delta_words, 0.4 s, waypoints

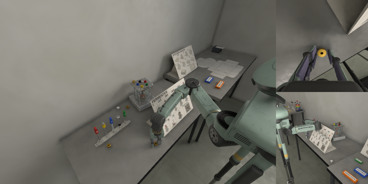R 90 838 492, 0 100 0, 100 0 7, 35. Base. Camera 862, -3 61 79, 100 4 0

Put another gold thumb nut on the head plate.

R right 0 tipaway 0 close 24 B500500500
